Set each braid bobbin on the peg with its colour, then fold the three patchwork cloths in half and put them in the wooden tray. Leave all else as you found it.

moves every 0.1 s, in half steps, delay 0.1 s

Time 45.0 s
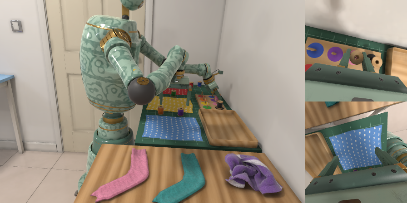C522 R528597480500600500400500505110e492561420 L612621575557582497495500400033e526580624

L500510500
L500510500
L500510500
L498510500
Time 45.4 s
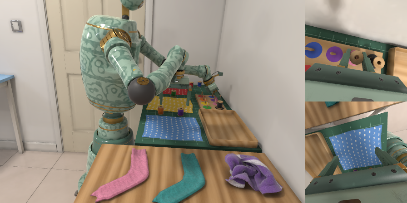C522 R528597480500600500400500505110e492561420 L613623575557582497495500400033e526580624

L498510500
L498512500
L500512500
L500510500
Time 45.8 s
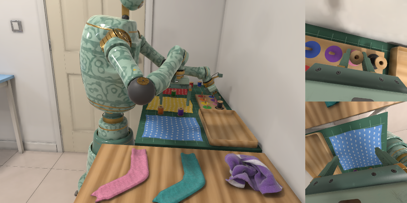C522 R528597480500600500400500505110e492561420 L612626575557582497495500400033e526581624

L498506500
hold
hold
hold
L500500502500500500512
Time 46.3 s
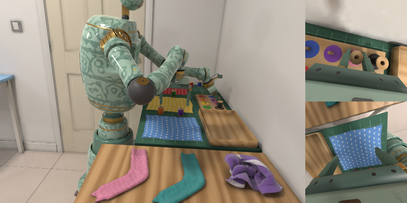C522 R528597480500600500400500505110e492561420 L612627575557582497495500400033e525581623

Le496504496
L500500500
hold
hold
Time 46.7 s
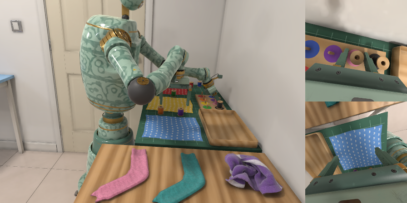C522 R528597480500600500400500505110e492561420 L612627575557582497495500400045e525582623

hold
L496486500
L492474500
L488458501
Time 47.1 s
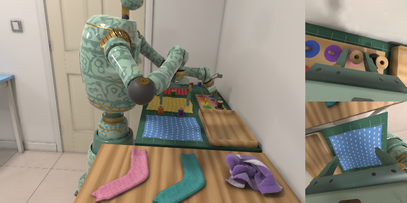C522 R528597480500600500400500505110e492561420 L612625575557582497495500400045e525582623

L486448503
L483440513500498500500
L483444527500492500500
L487462553500484500500
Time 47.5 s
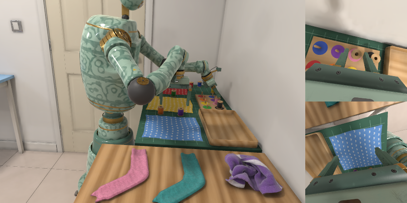C522 R528597480500600500400500505110e492561420 L609614576558582498496500400045e525580626

L494484576500476502500
L497498592500472502500
L497500596500470500500
L497502596500472500500
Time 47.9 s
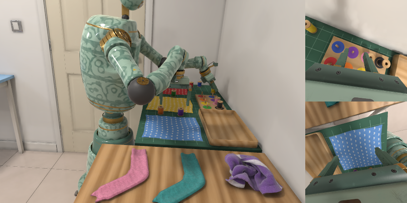C522 R528597480500600500400500505110e492561420 L608611593557582507513500401045e523580634

L497500594500472500511
L497500594500470500500
L497502592500472500500
L497502594502472500500
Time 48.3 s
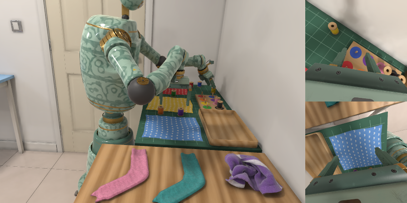C522 R528597480500600500400500505110e492561420 L607612612554582519534499406056e519579641

L495500594502472500500e485498523
L495498594500470500500
L495500592500472500500
L497500592500472500500
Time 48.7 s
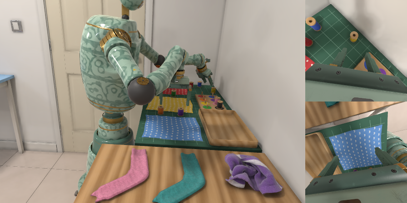C522 R528597480500600500400500505110e492561420 L607612632549582529552499415056e516578647

L495500594502470500500
L495500592502470500500
L495502592500474500500
L498506590500482500500
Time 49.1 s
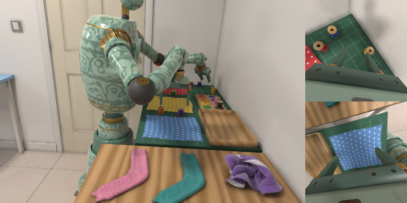C522 R528597480500600500400500505110e492561420 L606612651541582539569500428056e514575651

L498508590
L498512588
L496512588
L496512576
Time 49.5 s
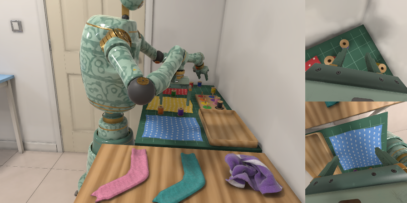C522 R528597480500600500400500505110e492561420 L606615670539582541573500432056e512572656

L499510564
L500508546500498500500
L498504532
L499500516
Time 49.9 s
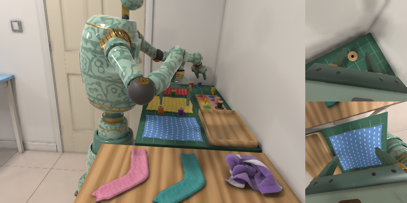C522 R528597480500600500400500505110e492561420 L605617683538582542574500432056e511569659

hold
hold
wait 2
L498508498
L498518498500500498500
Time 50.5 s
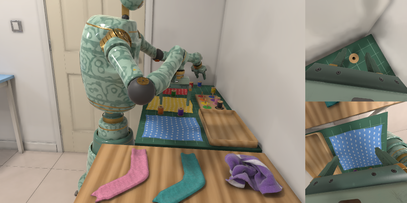C522 R528597480500600500400500505110e492561420 L605617684538582542574500432056e512569659

L496530498
L496538498502502498500
L496544500
L498546500
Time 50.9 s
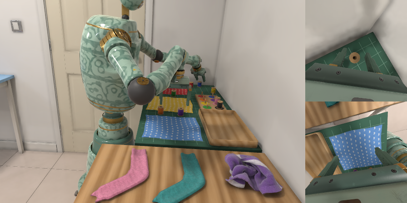C522 R528597480500600500400500505110e492561420 L605623684539582542573500432056e511571658

L500534500
L498522500
L498510500
hold
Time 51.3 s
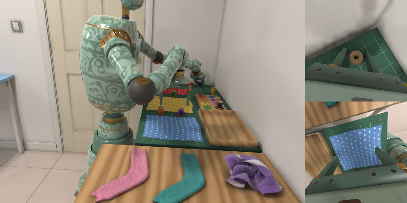C522 R528597480500600500400500505110e492561420 L605631684540581542573500432056e511573656

hold
hold
L500498500500500500497
hold
L500500500500500500497
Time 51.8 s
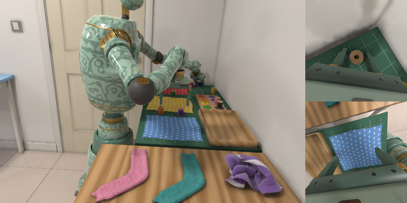C522 R528597480500600500400500505110e492561420 L605631684540581542573500432053e511573656

hold
L498498500500498500497
hold
L500498500500500500497
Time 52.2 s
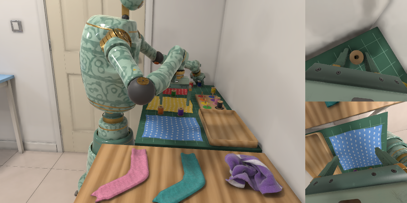C522 R528597480500600500400500505110e492561420 L605631684539582542573500432047e512573656

hold
L500500500500500500497
hold
L498498500500500500497
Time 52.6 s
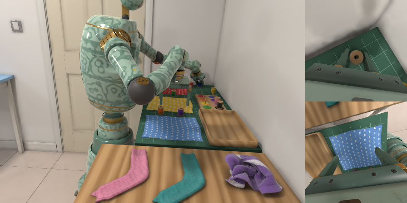C522 R528597480500600500400500505110e492561420 L605631684539582542573500432041e512573656

hold
L498498500500500500497
L500500500
L500500500500500500497
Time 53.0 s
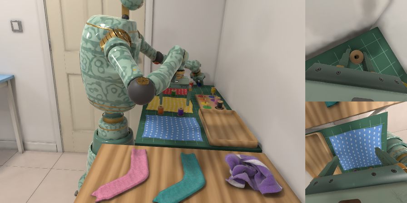C522 R528597480500600500400500505110e492561420 L605631684539582542573500432035e512573656

hold
L500498500500500500497
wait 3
L498488500
L498474500
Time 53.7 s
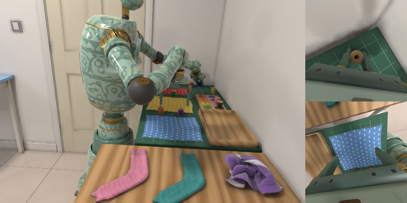C522 R528597480500600500400500505110e492561420 L605631684539582542573500432033e512573656

L498456500
L500442500
L500426498
L500418494500502500500
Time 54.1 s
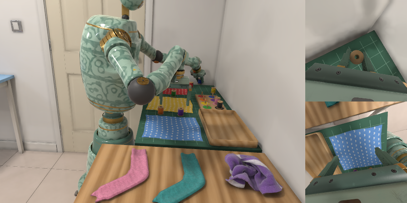C522 R528597480500600500400500505110e492561420 L605623684539582542573500432033e511571658

L503436472500510500500
L507460446500518500500
L510482424500524500500
L510494410500528500500
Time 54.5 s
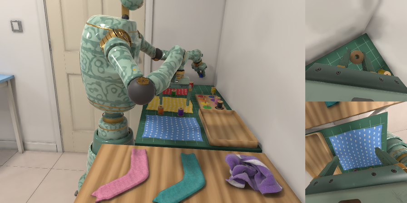C522 R528597480500600500400500505110e492561420 L605610678542581540569500427033e510568661

L511502404500530502500
L513502405500530502500
L513500405498530500500
L511500402498532500500
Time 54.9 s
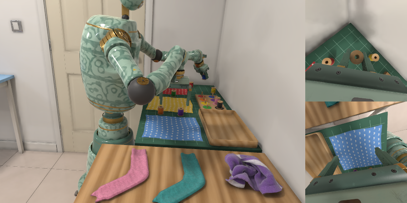C522 R528597480500600500400500505110e492561420 L608609659549582530552501415033e511570659

L511502404500532500500
L513500407500530500500
L511500404498530500500
L511498404498530500500
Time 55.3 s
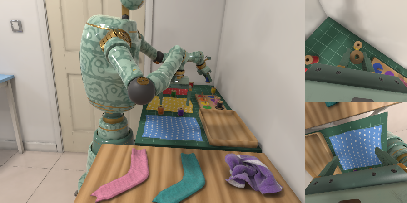C522 R528597480500600500400500505110e492561420 L611610638555582518532500405033e513573655

L511500404500530500500
L509504406500530500500
L508512422500522500500
L505520442500514500500e510516468
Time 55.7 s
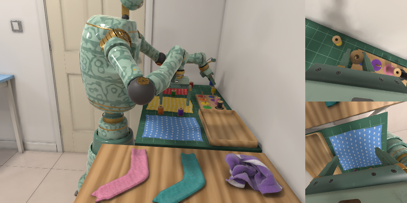C522 R528597480500600500400500505110e492561420 L613610618557582506510500401033e518574648

L504524464
L501522478
L500512490
hold
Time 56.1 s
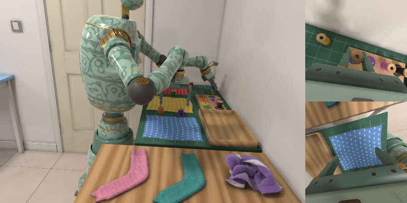C522 R528597480500600500400500505110e492561420 L614614609557582503504500400033e519577643

hold
hold
L498500502
L498506502
L498510502
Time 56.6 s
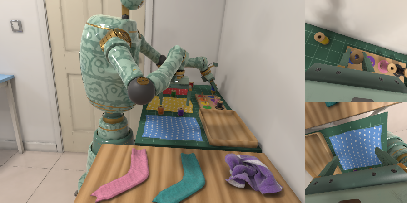C522 R528597480500600500400500505110e492561420 L614615609557582502504500400033e519577643

L498512502
L498510500
L498510500
L498510500
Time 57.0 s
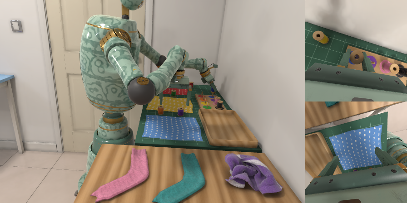C522 R528597480500600500400500505110e492561420 L614618609557582503504500400033e519578643

L498512500
L500512500
L500510500
L500510500
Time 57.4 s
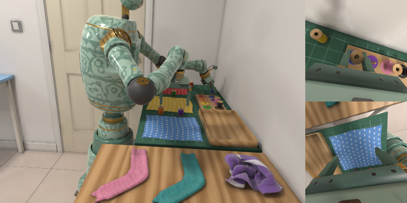C522 R528597480500600500400500505110e492561420 L614621609557582503504500400033e518579642

L498510500
L498510500
L500510500
L500510500
